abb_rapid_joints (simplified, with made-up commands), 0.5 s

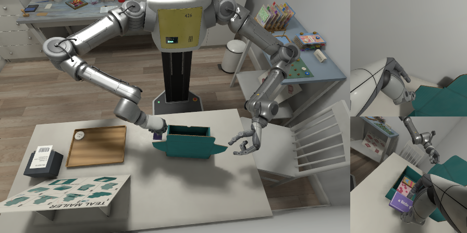R joints 74 65 -84 113 101 -37 -25, 589 -151 123, 0 2 -100, 17 99 2, 26, tips 13 18 134, 16 74 135, 7 48 68, -11 46 60. L joints 43 61 -59 100 30 -11 115, 731 183 179, 17 -88 -44, -98 -20 1, 16, tips 15 -28 135, 17 -74 136, 7 -47 80, -11 -44 71. Torso joints 730. Base. Camera 963 -89 873, -51 3 -86, 8 100 -1
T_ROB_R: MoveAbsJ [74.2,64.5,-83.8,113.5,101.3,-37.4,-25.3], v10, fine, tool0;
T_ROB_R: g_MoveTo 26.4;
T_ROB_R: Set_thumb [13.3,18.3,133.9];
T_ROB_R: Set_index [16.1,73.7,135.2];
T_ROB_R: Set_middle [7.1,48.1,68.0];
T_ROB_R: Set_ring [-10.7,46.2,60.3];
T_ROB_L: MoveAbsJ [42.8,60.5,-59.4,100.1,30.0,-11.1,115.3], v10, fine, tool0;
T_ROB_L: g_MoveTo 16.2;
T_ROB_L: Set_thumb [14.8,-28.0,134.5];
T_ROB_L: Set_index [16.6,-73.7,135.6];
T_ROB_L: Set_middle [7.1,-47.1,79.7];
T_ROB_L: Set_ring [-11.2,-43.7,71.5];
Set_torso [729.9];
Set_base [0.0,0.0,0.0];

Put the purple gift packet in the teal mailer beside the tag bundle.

T_ROB_R: MoveAbsJ [77.4,50.1,-86.5,106.7,90.1,-35.1,-10.4], v300, fine, tool0;
T_ROB_R: g_MoveTo 11.6;
T_ROB_R: Set_thumb [14.9,33.1,131.7];
T_ROB_R: Set_index [18.0,59.4,131.7];
T_ROB_R: Set_middle [7.1,47.4,68.5];
T_ROB_R: Set_ring [-10.6,45.6,60.8];
T_ROB_L: MoveAbsJ [42.9,60.7,-59.4,100.4,30.0,-11.2,115.4], v10, fine, tool0;
T_ROB_L: g_MoveTo 15.7;
T_ROB_L: Set_thumb [15.4,-28.0,134.6];
T_ROB_L: Set_index [16.6,-73.5,135.5];
T_ROB_L: Set_middle [7.0,-46.5,79.4];
Set_torso [728.7];
Set_base [-0.1,0.1,0.0];
